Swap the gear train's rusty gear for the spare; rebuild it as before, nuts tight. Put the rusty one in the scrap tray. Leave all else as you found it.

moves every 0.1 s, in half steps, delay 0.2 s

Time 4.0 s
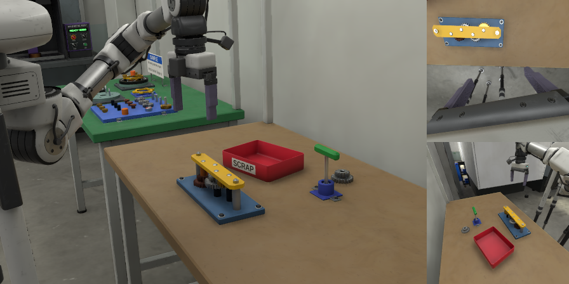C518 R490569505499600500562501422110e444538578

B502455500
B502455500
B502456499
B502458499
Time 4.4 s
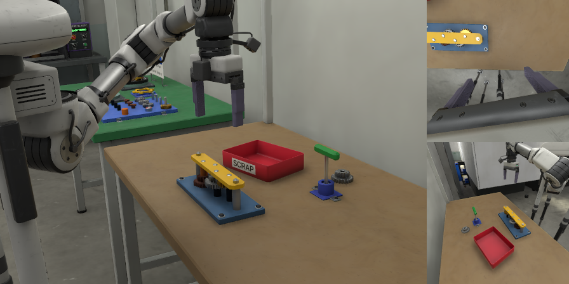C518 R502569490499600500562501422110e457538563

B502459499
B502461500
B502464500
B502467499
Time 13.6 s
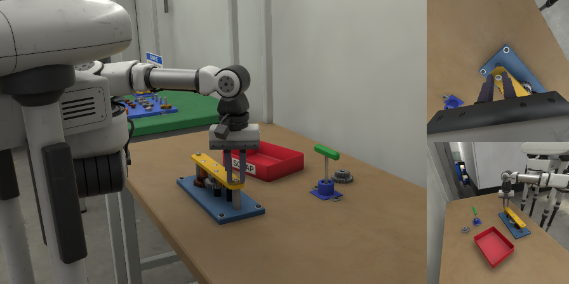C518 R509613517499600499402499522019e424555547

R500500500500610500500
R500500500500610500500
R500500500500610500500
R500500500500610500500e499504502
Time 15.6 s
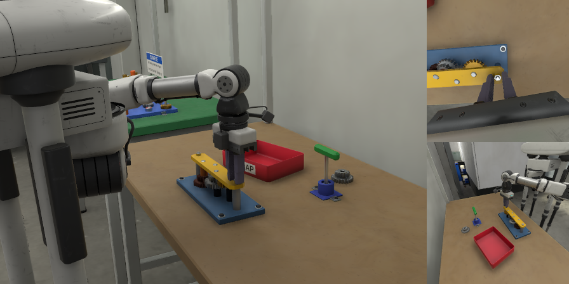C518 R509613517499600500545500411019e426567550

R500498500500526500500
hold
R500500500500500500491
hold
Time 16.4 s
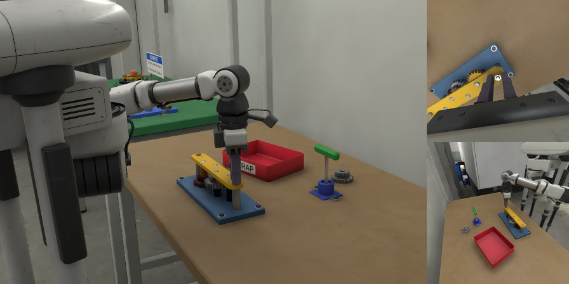C518 R509613517499600500507500400015e427572550

R500500500500492500500
R500500500500454500500
R500500500500414500500
R500500500500394500500
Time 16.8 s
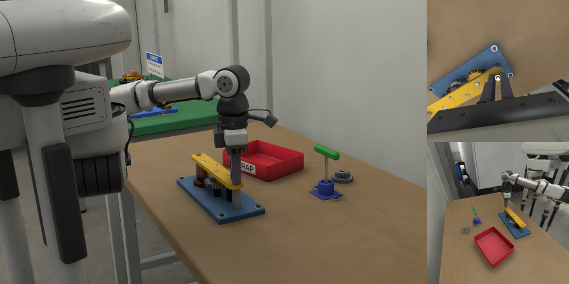C518 R509613517499600500513500401012e427572550

R500500500500392500500e494456491
R501500498500390500500
R501500498500390500500
R501500498500390500500
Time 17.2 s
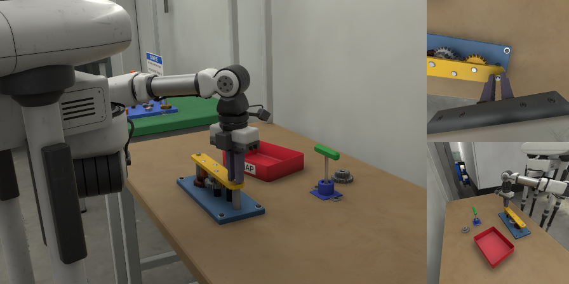C518 R509613517499600500578500437012e425565549

R501500498500390500500
R501500498500390500500
R501500498500390500500
R501500498500390500500
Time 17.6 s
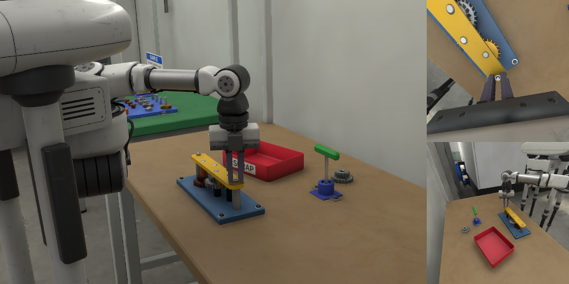C518 R508613517499600500599501513012e424556547

R501500498501390498500e498488496
R501500498501390498500
R503500500498392499500e500502500
R503500500498390499500e502506501
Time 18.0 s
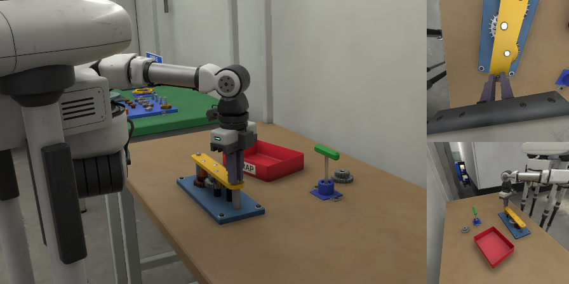C518 R508613517499600500559500581012e423550545

R503500500501390498500e502512504
R503500500501390498500e500506503
R503500500501390498500e501496498
R503500500501390498500e499502502
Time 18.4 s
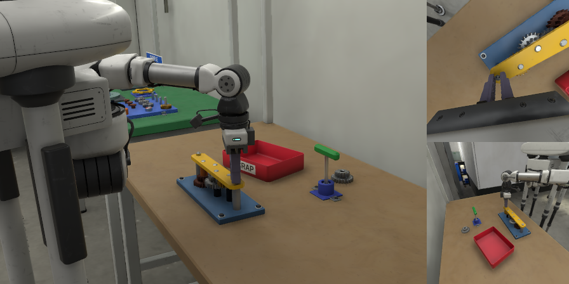C518 R508613517499600500483500599012e423550545

R503500500501390498500
R503500500501390498500e502504501
R503500500501390498500e502504501
R503500500500390500500e500514507
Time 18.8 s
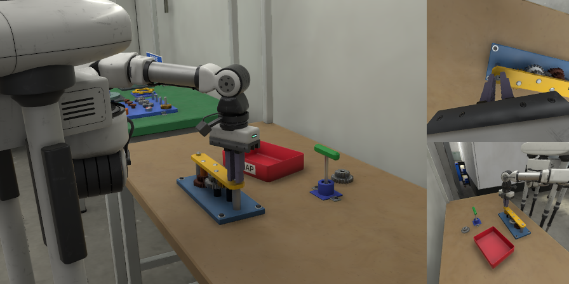C518 R508613517499600500417499556012e423549544

R503500500501390498500e500498500
R503500500501390498500e498488496
R503500500501398498500e499502502
R503500500498436499500
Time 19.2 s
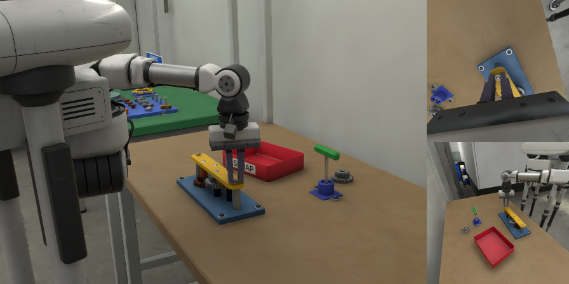C518 R508613517499600500402499479012e423550545

R503500500498476499500
hold
hold
R500500500500500500500
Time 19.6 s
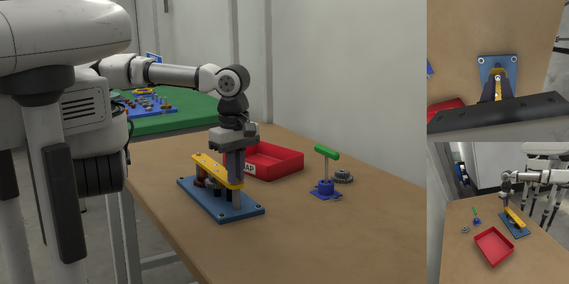C518 R509613517499600500418499443012e423549545

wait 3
R500500500500500500510
R500500500500500500507
hold
hold
R500500500500504500500
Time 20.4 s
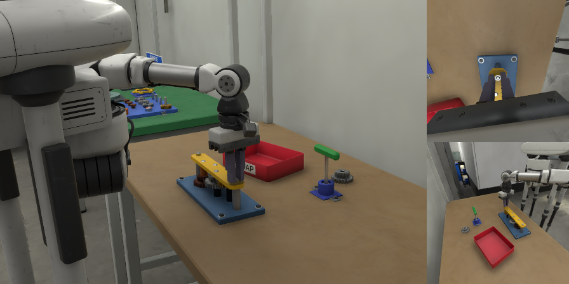C518 R509613517499600500418499443021e423549545

R500500500500538500500
R502500501500580500500
R502500501500602500500
R500500500500608500500
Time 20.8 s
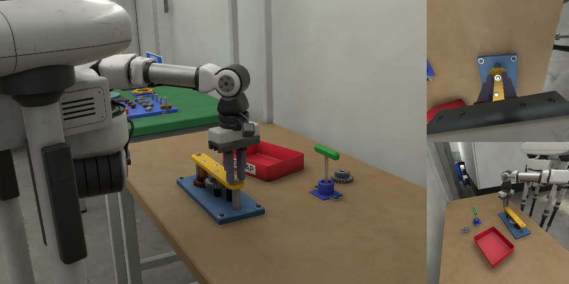C518 R508613517499600500412499452019e423551545

R500500500500610500500
R500500500500610500500e506544512
R500500500500610500500
R500502500500610500500
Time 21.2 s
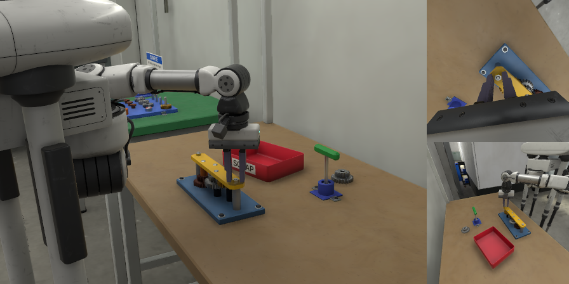C518 R509613517499600500404499527019e424558548

R500500500500610500500
R500500500500610500500e502506501
R500500500500610500500e500500500
R500500500500610500500
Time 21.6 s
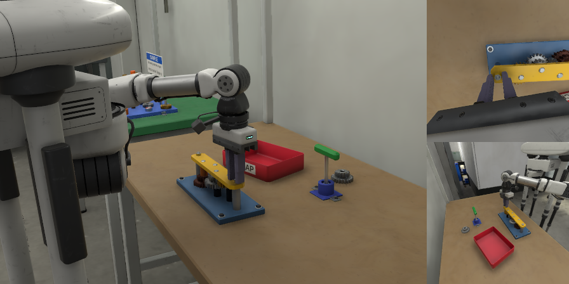C518 R509613517499600500453500588019e426567549

R500500500500610500500e498496499
R500500500500610500500
R498500499500610500500e498496499
R500502500500610500500e500490497
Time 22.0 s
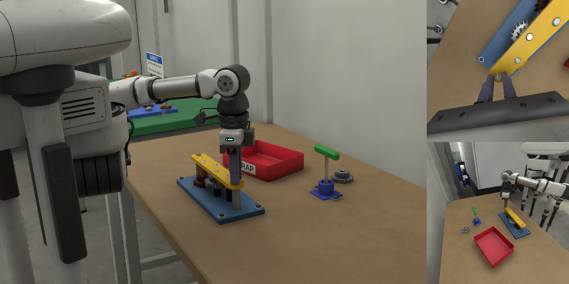C518 R509613517499600500531501595019e426567549

R499500502502610501500
R500500500500610500500e504508501
R501500498499610502500e500494500
R500500500500610500500
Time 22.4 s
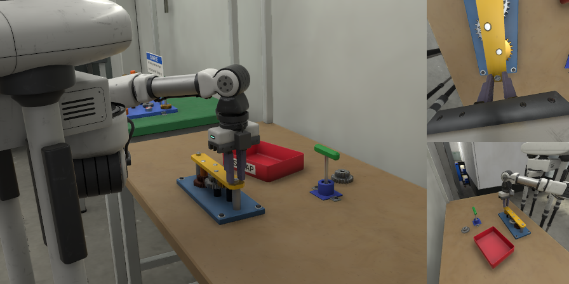C518 R509613517499600500590501544019e426566549

R500500500500610500500e502506501
R500500500500610500500e498494499
R500500500500610500500
R500500500500610500500e498494499
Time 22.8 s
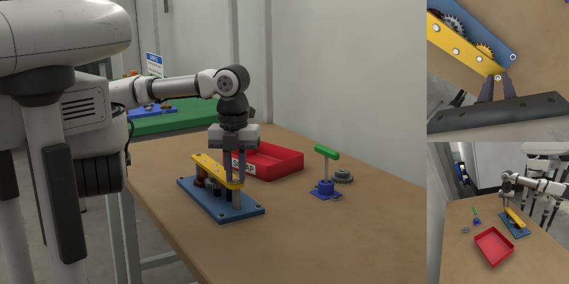C518 R509613517499600500594500465019e426568550

R500500500500610500500e497488498
R499500502502608501500
R500500500500574500500
R500500500500532500500
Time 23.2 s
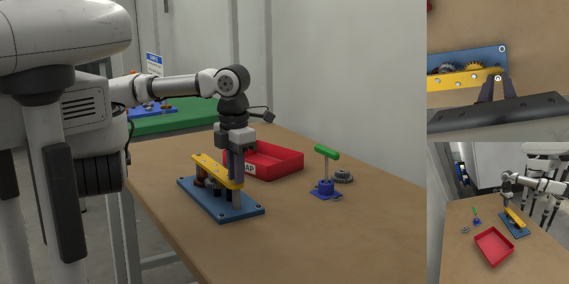C518 R509613517499600500540500408019e425566549

R500500500
R500500500500500500490
hold
hold
